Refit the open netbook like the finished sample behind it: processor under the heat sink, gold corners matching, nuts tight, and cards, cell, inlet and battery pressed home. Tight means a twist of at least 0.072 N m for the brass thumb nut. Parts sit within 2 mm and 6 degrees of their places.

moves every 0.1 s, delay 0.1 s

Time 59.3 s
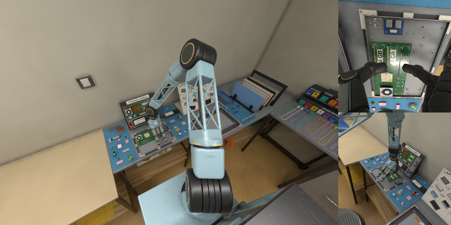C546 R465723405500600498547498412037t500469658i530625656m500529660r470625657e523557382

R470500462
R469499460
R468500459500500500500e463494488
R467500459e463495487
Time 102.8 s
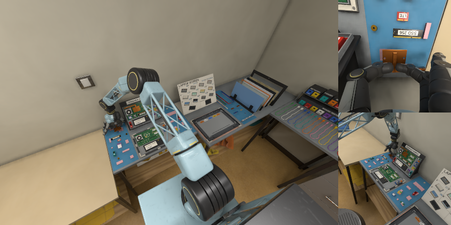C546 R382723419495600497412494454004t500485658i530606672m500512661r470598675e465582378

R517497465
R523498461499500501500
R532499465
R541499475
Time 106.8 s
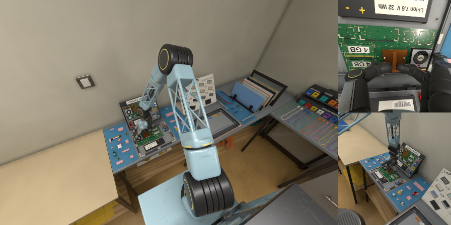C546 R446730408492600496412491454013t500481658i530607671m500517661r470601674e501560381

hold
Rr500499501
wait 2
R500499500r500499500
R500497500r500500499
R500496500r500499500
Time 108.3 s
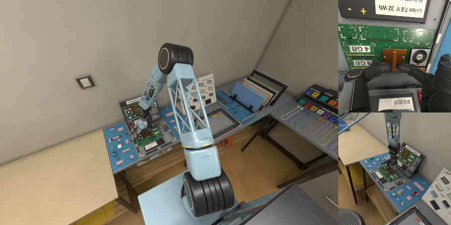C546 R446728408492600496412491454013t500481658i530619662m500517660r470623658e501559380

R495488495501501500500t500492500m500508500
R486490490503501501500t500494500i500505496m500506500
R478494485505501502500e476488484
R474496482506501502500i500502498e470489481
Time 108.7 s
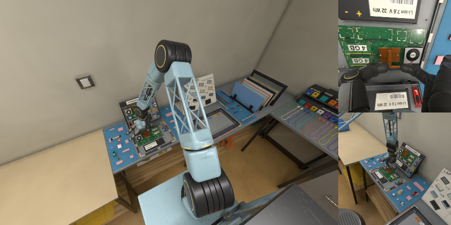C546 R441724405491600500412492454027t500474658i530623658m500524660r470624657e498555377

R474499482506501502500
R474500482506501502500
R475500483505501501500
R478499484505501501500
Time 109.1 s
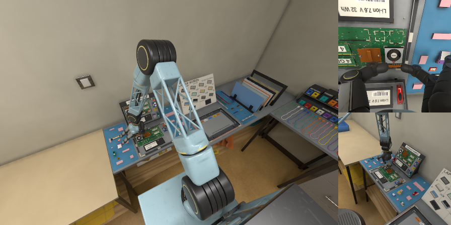C546 R430724398488599508411493455029t500473658i530625657m500525660r470624657e483550367

R479500485505501501500
R478500484505501501500
R479500484505501501500
R480500485505501502500
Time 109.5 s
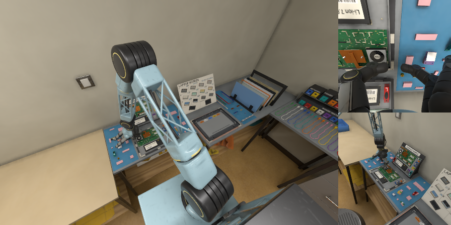C546 R421724391487598516410495456029t500473658i530625657m500525660r470624657e466548354

R479500485505501502500
R478500485505501501500
R478500485505501501500
R479500485505501501500
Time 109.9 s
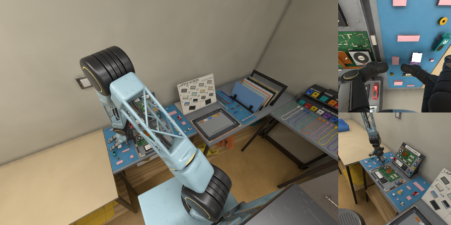C546 R412724385485596523410496458029t500473658i530625657m500525660r470624657e450549339

R479500485506501502500
R478502484506501502500
R478504484505501501500
R484507489504501501500e478512470
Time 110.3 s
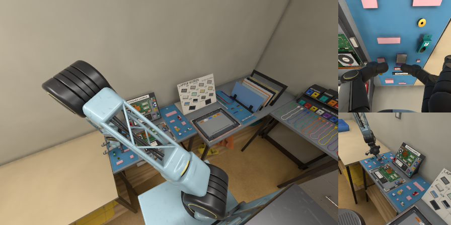C546 R402724379483594530409497459029t500473658i530625657m500525660r470624657e436551320

R492508495e486511484
R498507498501500500500e492508493
hold
hold
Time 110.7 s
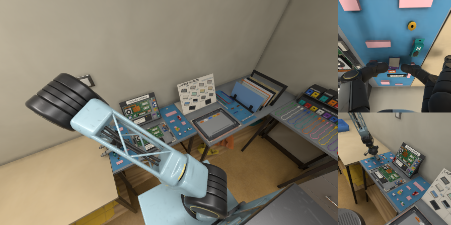C546 R399727376483593533409498459029t500473658i530625657m500525660r470624657e430556312

hold
R500503501500500499500
R499507502499501499500
R499507503499501499500
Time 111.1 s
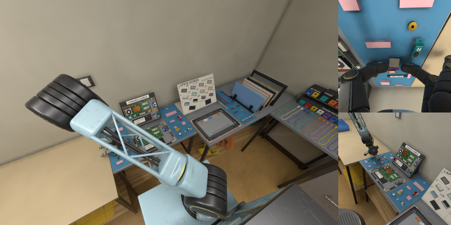C546 R398728377484593533409498459029t500473658i530625657m500525660r470624657e429556312

R500506503
R499503501
hold
hold
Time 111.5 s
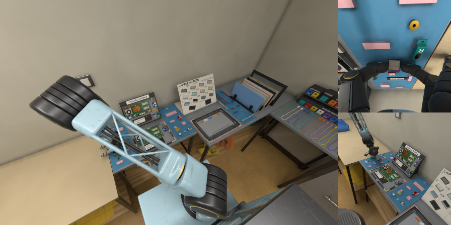C546 R398730378485593532408499460029t500473658i530625657m500525660r470624657e428559314

hold
Rt500503500m500498500
Rt500506500m500495500
Rm500495500
Rt500504500m500495500
Rt500503500m500495500
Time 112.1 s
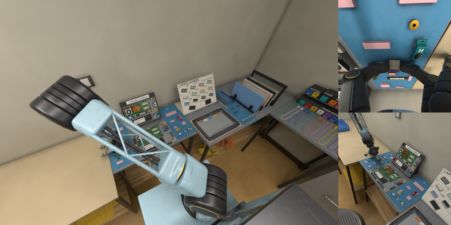C546 R398730378485593532408499460021t500477658i530625657m500521660r470624657e428559314

Rt500499499i500498502m500497498r500498501
Ri500495504m500498498r500496504
Rr500494505
Rt500502499i500496503m500498499r500494505
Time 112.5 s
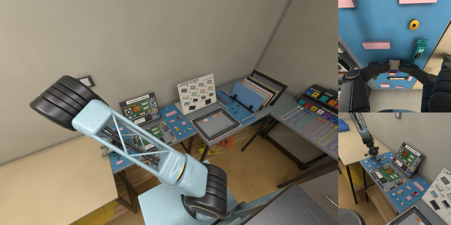C546 R398730378485593532408499460021t500476658i530621660m500520660r470623659e428559314

Ri500496503r500498502
hold
hold
R501498499
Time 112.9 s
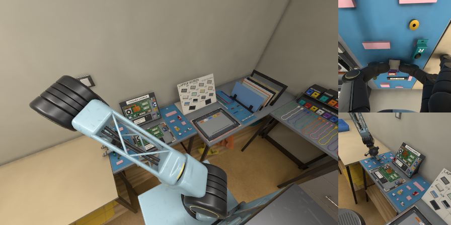C546 R398730378485593532408499460021t500476658i530617663m500520660r470617664e428559314

R501496499i500499501
R501494498
R502491497
R505485499
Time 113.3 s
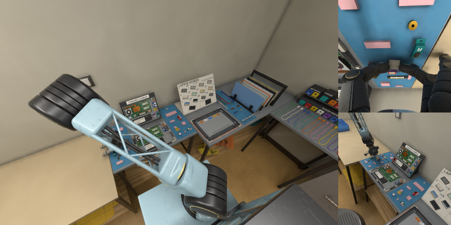C546 R399728377485593532408499460021t500476658i530616664m500520660r470618663e429557313

R510481501499500500500
R522485504498499499500
R534492507496499498500
R544497509495499498500
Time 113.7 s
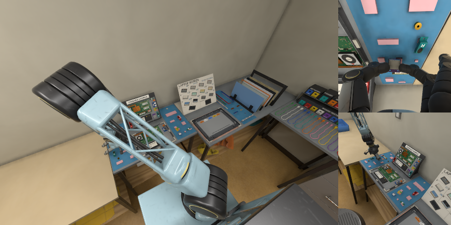C546 R405722378485594530409499459021t500476658i530616664m500520660r470618663e435550315

R549498511494499498500
R549500510494499498500
R547500510495499498500
R544500509495499498500
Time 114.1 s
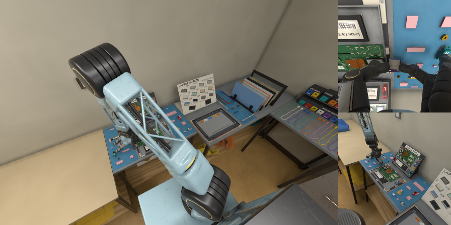C546 R426721381488597523409498458021t500476658i530616664m500520660r470618663e449544331

R542499508495499498500
R541500508495499498500
R539500508495499498500
R539500508495499498500
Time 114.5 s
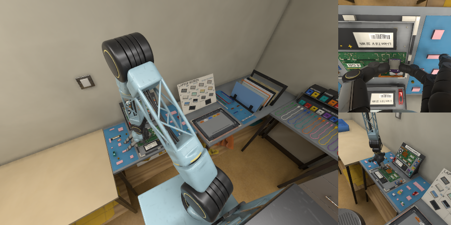C546 R444721384490598516410498456021t500476658i530616664m500520660r470618663e465541345

R539500508495499498500
R540500508495499498500
R541500508495499498500e543499523
R542500508495499498500e542500519
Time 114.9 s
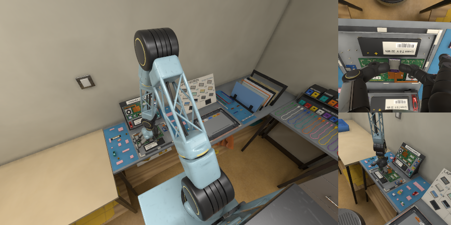C546 R461721388492599509411497455021t500476658i530616664m500520660r470618663e484540358

R546500508495499498500e545500518
R547501509495499498500
R545501509495499498500
R538506507495499498500
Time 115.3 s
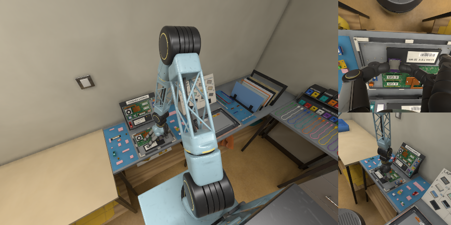C546 R480721391495600502412496454021t500476658i530616664m500520660r470619662e503540365

R528514505
R516517503498500499500
R507515502
R502509501
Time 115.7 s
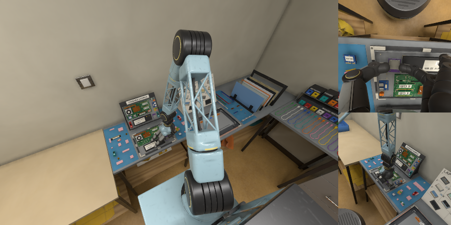C546 R491727393496600497412495453021t500476658i530616664m500520660r470619662e515545372

R500504499
hold
hold
hold
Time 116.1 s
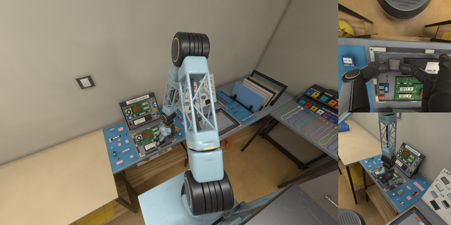C546 R491729393497600497412496453021t500476658i530616664m500520660r470619662e513547374

R500502501
R501504501501500501500
R501505501
R500504500
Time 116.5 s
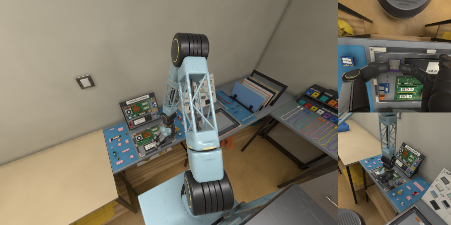C546 R492730393496600498412495453021t500476658i530616664m500520660r470619662e513548374

hold
R500501500
hold
hold
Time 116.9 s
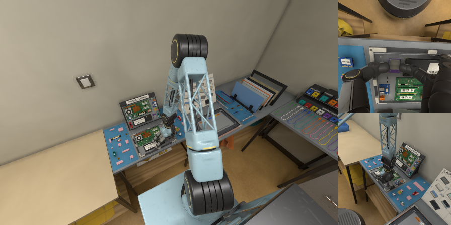C546 R492731393496600498412495453021t500477658i530616664m500520660r470619662e513548375

Rt500501499m500498500r500501499
Rt500501500m500499500r500501500
R500499500t500499500m500501500
hold
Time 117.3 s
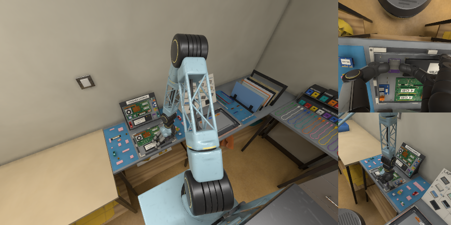C546 R492731393496600498412495453021t500477658i530616664m500520661r470618663e513548375

Rt500498500m500502500r500501500
Ri500504497m500502500r500503498
Ri500506495r500504497
Ri500507494r500504496
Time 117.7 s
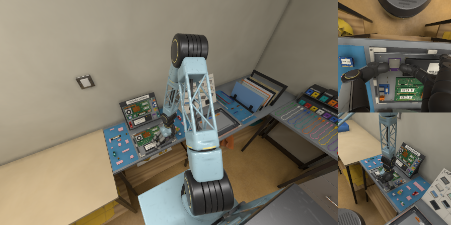C546 R492730393496600498412495453024t500475658i530618663m500522660r470620661e513548375

hold
Ri500503497r500503497
R500499500r500503497
R500498500i500501499
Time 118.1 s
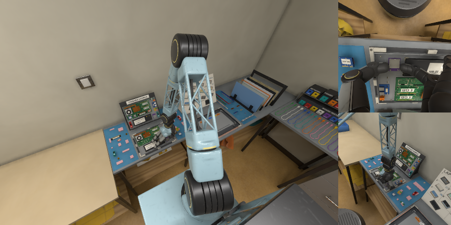C546 R492730393496600498412495453025t500475658i530623658m500522660r470620661e513548375

R500497500
R500497500r500503497
R500497500
Rr500503497
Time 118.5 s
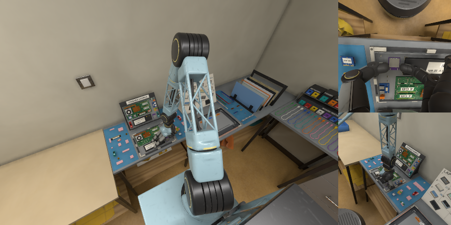C546 R491729393496600498412495453025t500475658i530624657m500522660r470618662e513547374

Rr500507494
hold
Rr500508493
R501499500t500499500m500502500r500503497
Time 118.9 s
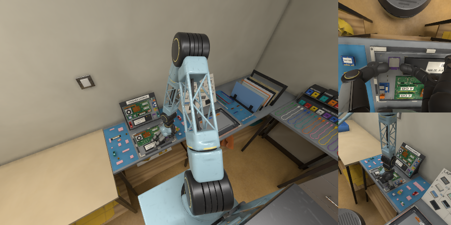C546 R491729393496600498412495453025t500475658i530624657m500522660r470623658e514547374

R503496501500501499500t500497500m500504500
R506493502
R512494506499501499500
R520498510498501499500
